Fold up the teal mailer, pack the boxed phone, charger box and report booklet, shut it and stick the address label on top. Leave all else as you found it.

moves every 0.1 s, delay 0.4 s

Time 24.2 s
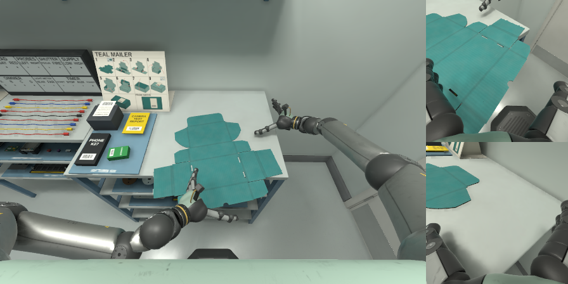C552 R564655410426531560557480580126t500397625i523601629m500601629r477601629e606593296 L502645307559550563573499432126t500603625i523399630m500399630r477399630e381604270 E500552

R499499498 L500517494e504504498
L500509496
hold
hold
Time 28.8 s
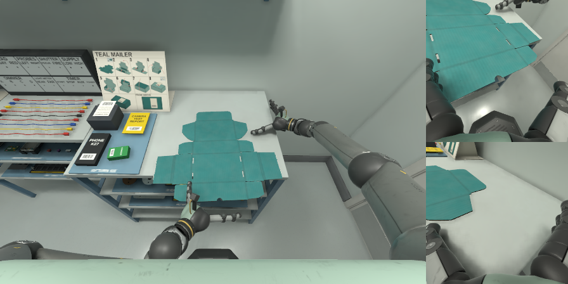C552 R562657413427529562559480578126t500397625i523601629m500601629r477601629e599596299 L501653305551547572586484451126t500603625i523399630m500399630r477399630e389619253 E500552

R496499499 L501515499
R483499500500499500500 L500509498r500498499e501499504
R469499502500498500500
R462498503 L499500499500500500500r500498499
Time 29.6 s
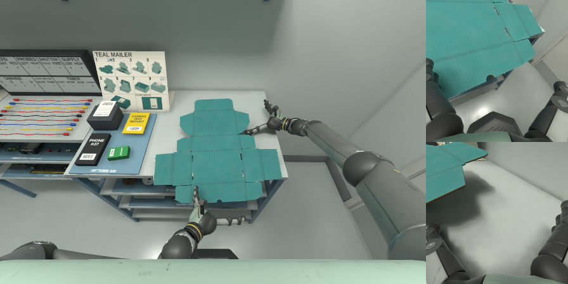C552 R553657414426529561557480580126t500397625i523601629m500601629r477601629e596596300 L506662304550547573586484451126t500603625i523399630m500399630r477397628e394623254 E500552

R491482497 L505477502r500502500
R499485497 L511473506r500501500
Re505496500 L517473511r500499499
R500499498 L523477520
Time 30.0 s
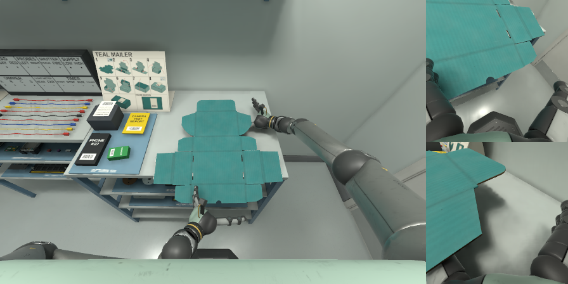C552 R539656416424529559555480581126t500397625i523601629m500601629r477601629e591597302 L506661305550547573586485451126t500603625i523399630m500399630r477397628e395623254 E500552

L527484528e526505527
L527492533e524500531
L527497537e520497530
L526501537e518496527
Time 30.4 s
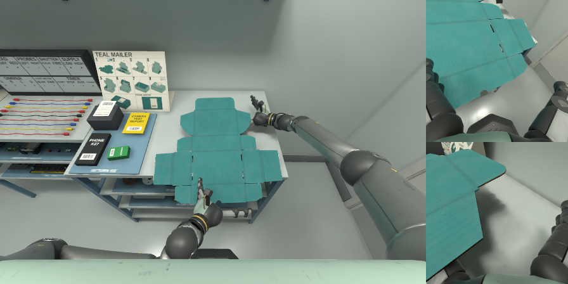C552 R538652415424529559555480581126t500397625i523601629m500601629r477601629e595596301 L512650309550547572586484451126t500603625i523399630m500399630r477400630e399625256 E500552

L523503534e517496523
Rt500501500 L517508525e513497514
L510514514e508499506
L504517505
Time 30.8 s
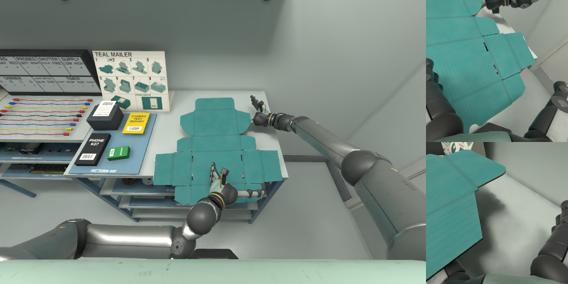C552 R538652415424529559555480581126t500397625i523601629m500601629r477601629e595596301 L524647324550547573586484451126t500603625i523399630m500399630r477399630e409626267 E500552

L500516500
L499516498
Rt500498499 L499516498
Lr500499499
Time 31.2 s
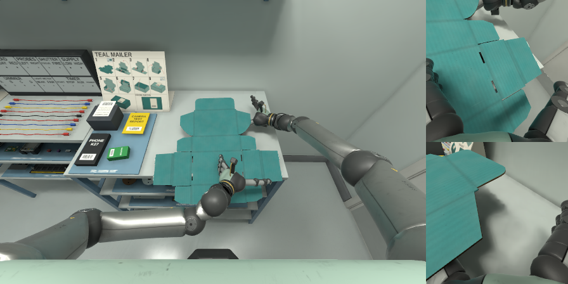C552 R538652415424529559555480581126t500399625i523601629m500601629r477601629e595596301 L531652334550547573586484451126t500603625i523399630m500399630r477399629e415625274 E500552

L498508498r500499499
L497507498
hold
R498496499499499499500
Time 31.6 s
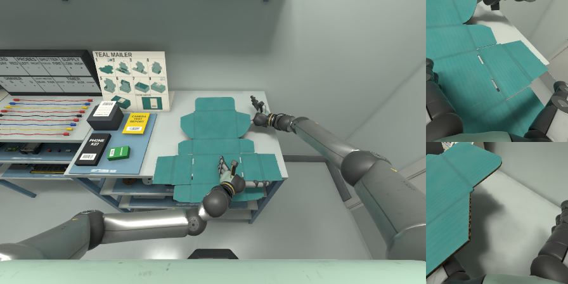C552 R538653415424529559555480581126t500398625i523601629m500601629r477601629e595596301 L531656335550547573586487450126t500603625i523399630m500399630r477398629e417626273 E500552

R495485494499494499500
R492473488500488500500
R490468482499486500500
R490469478499487500500
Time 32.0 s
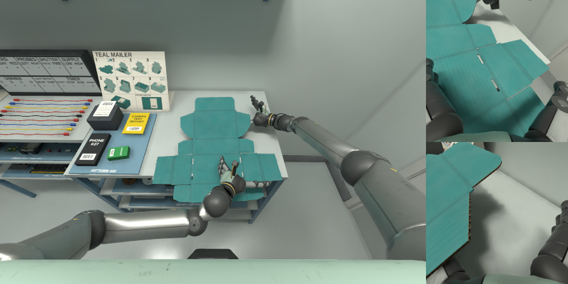C552 R538652415424529559555480581126t500397625i523601629m500601629r477601629e594596301 L531657335549547573586489450126t500603625i523399630m500399630r477398628e417627273 E500552

R493472474499490500500
R495475469498493499500
R498481465
R500485462
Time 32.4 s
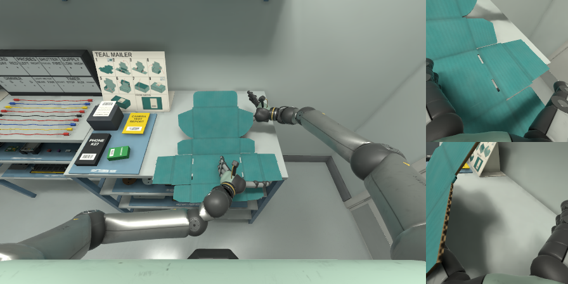C552 R534642409416529545541479589126t500398625i523601629m500601629r477601629e598591302 L531657335549547573586488450126t500603625i523399630m500399630r477398629e417627273 E500552

R501491460499501499500e532497470
R501495459499501499500e529497470
R501501459499501499500
R501507460499501499500
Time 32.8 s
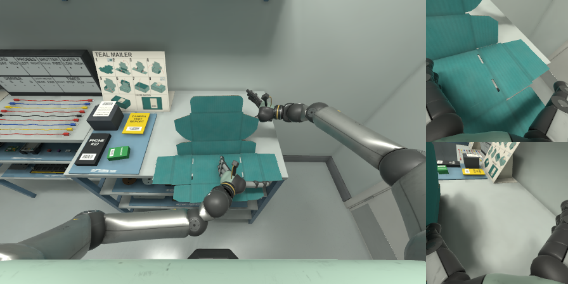C552 R533632396413530539534479592126t500398625i523601629m500601629r477601629e611587296 L531657335549547573586488450126t500603625i523399630m500399630r477398629e417627273 E500552

R500510465499501500500t500498498
R500512471499501500500
R500511478
R500510485t500497498
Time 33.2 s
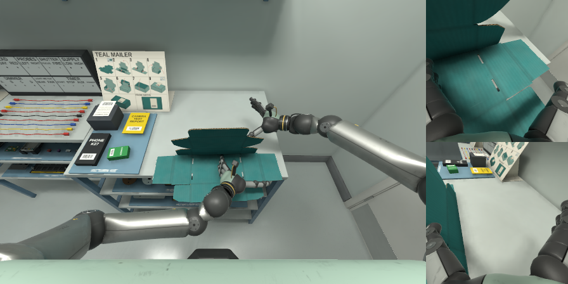C552 R534631379414532541535479591126t500398626i523601629m500601629r477601629e624586282 L531657335549547573586488450126t500603625i523399630m500399630r477398629e417626273 E500552

R499512486
R498514485t500493494
R497514486t500490491 Li500498498
Rt500487488 Li500497498
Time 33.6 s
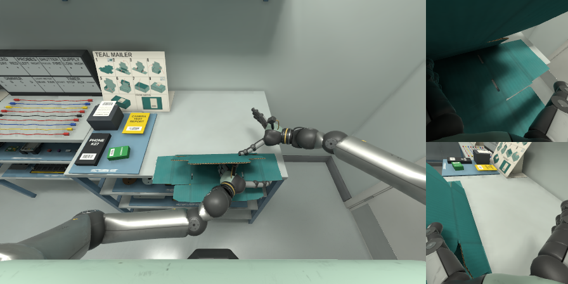C552 R535635368415532542537480591126t500401628i523601629m500601629r477601629e629587273 L531657335549547573586489450126t500603625i523399630m500399630r477398628e417627274 E500552

Rt500484486
R496510495t500482484 Li500496497
R495500510t500481482
R495489527t500480481 Li500496496
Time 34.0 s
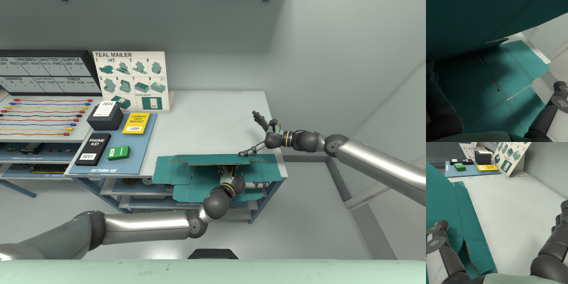C552 R535636366415532541538483591126t500407633i523601629m500601629r477601629e630587271 L531657335549545574586490450126t500603625i523400630m500399630r477398628e417627273 E500552

R497482541504499498500t500484483e484496529 Li500495496
R498484548e479495535 Li500499499
R498493549e474498537 Li500501501
R499501548e470499536 Li500503502
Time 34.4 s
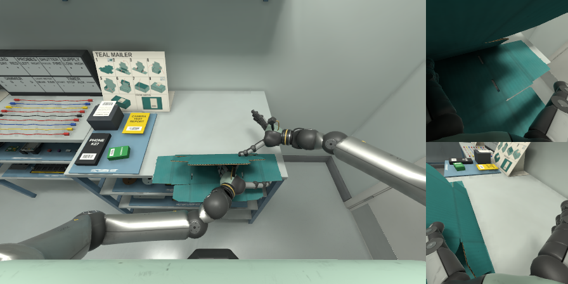C552 R534636369415533540537483591126t500398625i523601629m500601629r477601629e629587273 L531657335549546574586489450126t500603625i523398629m500399630r477398628e417627273 E500552

R505508545
R515512539t500496496
R530511527t500499499
R542507517t500499500
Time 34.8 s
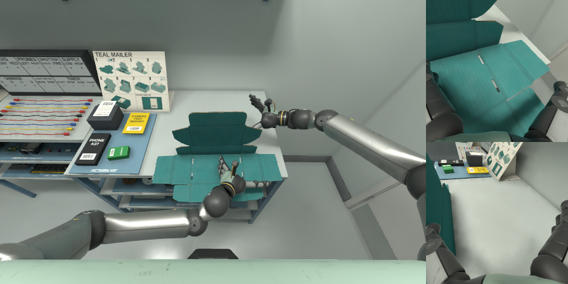C552 R534631390415533541536481591126t500397624i523601629m500601629r477601629e620586287 L531657335549547573586489450126t500603625i523396628m500399630r477398628e417627274 E500552

R549504509t500499500
R548502505t500499500
R530500502t500501500
R508499500500500499500
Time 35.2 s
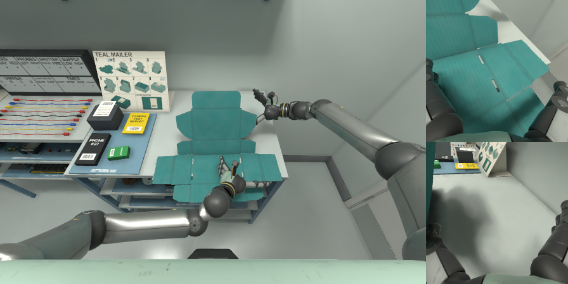C552 R544636404415533541536480591126t500398625i523601629m500601629r477601629e608585299 L531657335549548573586488450126t500603625i523399629m500399630r477398629e418627273 E500552

hold
hold
hold
hold
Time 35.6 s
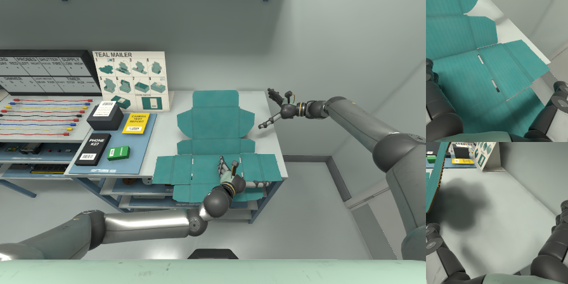C552 R560637407415533541536480591126t500397625i523601629m500601629r477601629e606581302 L531657335549548573586488450126t500603625i523399629m500399630r477397628e417627273 E500552

R498500499
R498501499
hold
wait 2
R499498500 L497504498
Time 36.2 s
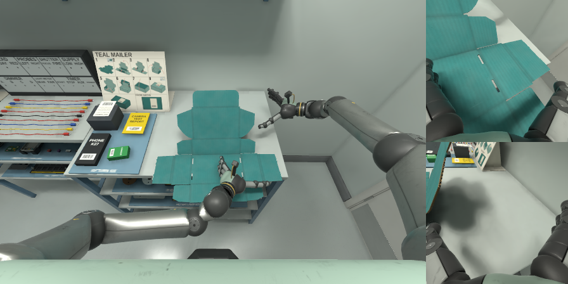C552 R560637406415533541536480591126t500398625i523601629m500601629r477601629e606581303 L531657335549547573586488450126t500603625i523399629m500399630r477398628e417627273 E500552

R499493500e499493501 L497499498e495492498
R498485499e499485501 L497492498e495484498
R499477498e499480501 L498482498e497480498
R499473497e500479500 L499474497e498480499
R499475497e499479501 L500475498e499480500
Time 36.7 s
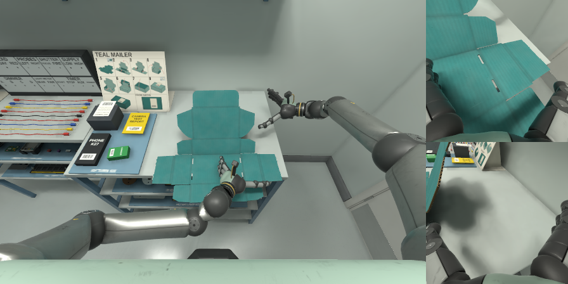C552 R560637407415533541536480591126t500398625i523601629m500601629r477601629e606581303 L531657335549548573586488450126t500603625i523399629m500399630r477398629e417627273 E500552

R499478498e497480502 L499478499r500499500e500480500
R498479499e496480503 L499479500e500480500
R498479499e496480503 L499479499e500480501
R498479498e496481503 L499480499e501480501
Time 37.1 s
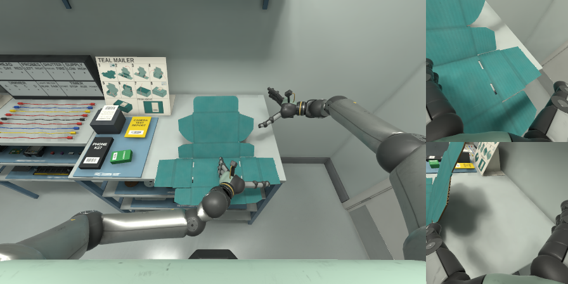C552 R560636406415533541536480591126t500398625i523601629m500601629r477601629e607582301 L531657334550547572586485451126t500603625i523399629m500399630r477398629e416627272 E500552

R499480498e496481502 L499480499r500501500e501480501
R499481498e496481503 L499481498e501480500
R499480498e496481503 L499481498e501480500
R499479498e496481503 L499480499e501480501
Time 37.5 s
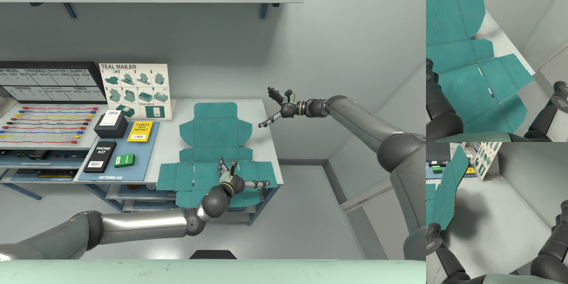C552 R560636406415533541536480591126t500398625i523601629m500601629r477601629e607581301 L531656334550547572586484451126t500603625i523399629m500399630r477397628e416627272 E500552

R499481498e495481503 L499482499e501480501
R498486498e492483504 L499486499e501481500
R498494498e493491504
hold
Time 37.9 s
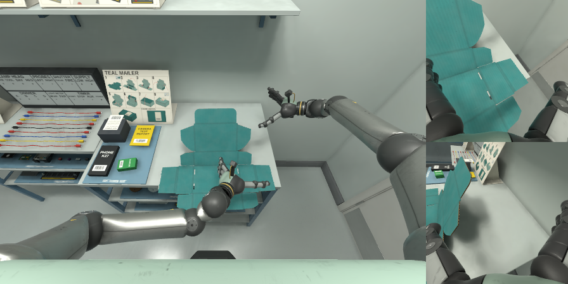C552 R560636406415533541536480591126t500398625i523601629m500601629r477601629e607581301 L531657334550547572586484451126t500603625i523399629m500399630r477398629e416627272 E500552

hold
hold
hold
R506503482504491493500t500501501i500498501m500498501r500498501 L493503495503510506500t500497502i500502501m500502501r500502501
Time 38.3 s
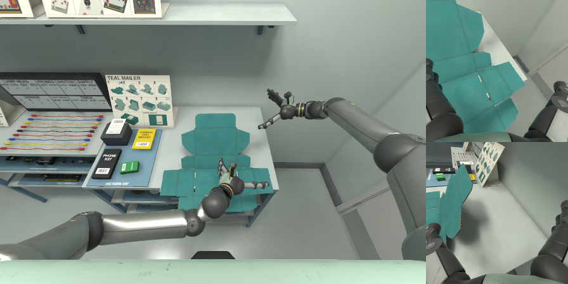C552 R560638406415533541536480591126t500398625i523601629m500601629r477601629e606581302 L531659334550547572586484451126t500603625i523399629m500399630r477398629e416626272 E500552

R513509465508481485500t500504505i500494504m500494504r500494504 L486509490505520512500t500494505i500506503m500506503r500506503
R516510460509478482500t500508507i500491505m500491505r500491505 L480512490505524513500t500491508i500509505m500509505r500509505e462474515
R514511459508478482500t500511510i500489507m500489507r500489507 L479511490505525513500t500489509i500510506m500510506r500510506e465471518
R515512458508478482500t500512510i500488508m500488508r500488508 L478511492505525514500t500488510i500510507m500510507r500510507e470470518
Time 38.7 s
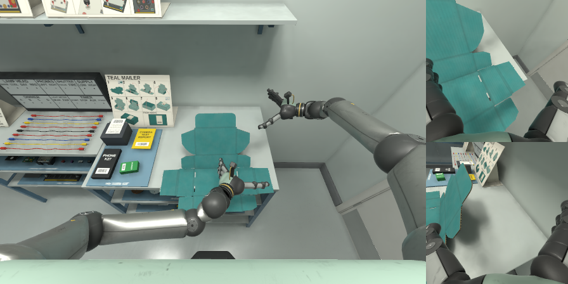C552 R560638405415534540534479592126t500398625i523601629m500601629r477601629e606581301 L531659334551547572585485449126t500603625i523399629m500399630r477398629e416626272 E500552

R516512458509477482500t500512509i500488508m500488508r500488508 L478511493505525514500t500488509i500511508m500511508r500511508e476470517
R515511459509477482500t500512508i500489507m500489507r500489507 L478510495505525514500t500489508i500512508m500511508r500512508
R512511460508477482500t500512508i500489507m500489507r500489507 L477509496505525514500t500488507i500512507m500512507r500512507
R505511464508477482500t500503502i500500501m500500501r500500501 L476508498505525515500t500488507i500512506m500512506r500512506
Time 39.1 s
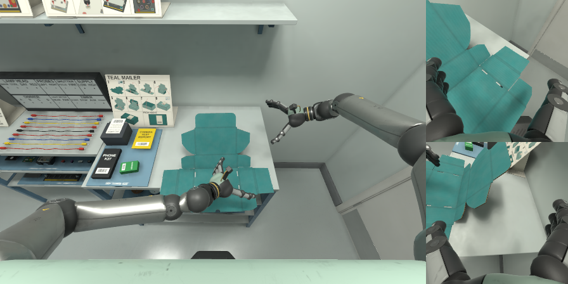C552 R567644388417553518497463593126t500405632i523591635m500591635r477591635e613572301 L524664330564553556563507422126t500594632i523409635m500409635r477409635e401617277 E500552

R497511469508477482500t500509505i500496502m500496502r500496502 L476508500504525515500t500489505i500509503m500506503r500509503
R491511474508478481500t500501501i500498501m500498501r500498501 L476507501504525514500t500492503i500503502m500504502r500503502e498473522
R487511476509478481500t500504503i500494503m500494503r500494503e492488507 L476505503505524514500t500499501i500503501m500503501r500503501e501474522
R485510476509477482500t500504502e492494507 L476504505505525514500m500503500e504475522
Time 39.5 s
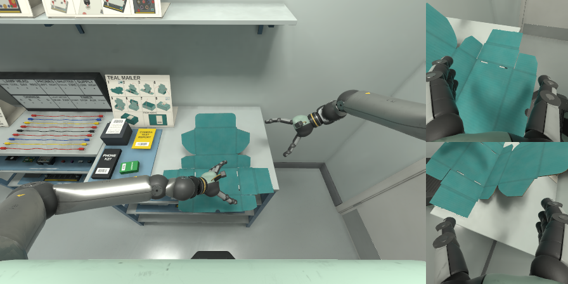C552 R573650371430572501456457579126t500417641i523579644m500579644r477579644e618560299 L515669328568564536527524407126t500582641i523422644m500422644r477422644e392605284 E500552

R486511476508477482500t500512504i500494502m500494502r500494502e491496507 L478503505505525514500t500500501i500502500e508477522
R486511477509478482500t500527507i500487504m500487504r500487504e491497509 L479502507505524514500t500498501i500499500m500499500r500500499
R485511476509478482500t500500499i500499501m500499501r500499501 L480501508505524514500t500492503i500504501m500503501r500504501
R485511475509478483500t500494498i500503499m500503499r500503499 L480501510505524514500t500499500i500500499m500501500r500500499
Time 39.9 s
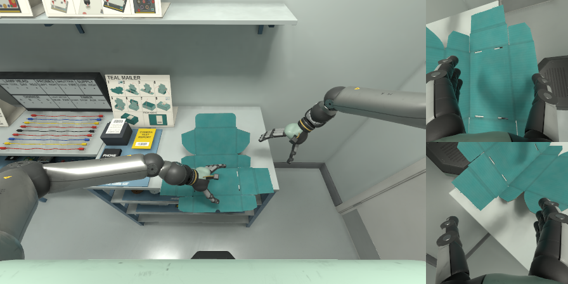C552 R569656360454589492423465553126t500420643i523576645m500576645r477576645e617552300 L505672329563576518486533407126t500575645i523428647m500428647r477428647e390594291 E500552

R486512472509480483500e486500511 L481500511505524515500t500499500i500501500m500501500r500501500
R486514464509485487500e495510504 L483499512505524515500t500492502i500503501m500504501r500505501
R486516456509490492500e502512499 L485498512505524514500t500501499i500499500m500499500r500499500
R488518446509495496500e509517493 L487497512505524514500t500499500i500501500m500501500r500500501
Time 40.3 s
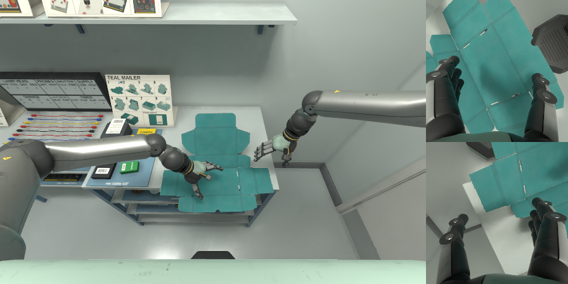C552 R564661350482598494403484519117t500434648i523569648m500569648r477569648e614550302 L496673332550587504447534422125t500573646i523430647m500430647r477430647e394584300 E500552

R488518440509499499500e516528486 L488496513506525515500t500503498i500498499m500498499r500497499
R488518440510500500500e512531487 L490495514506524515500
R487519442510500500500e506534490 L491497514505523514500
R483521450509500501500e499538492 L493504514504521512500
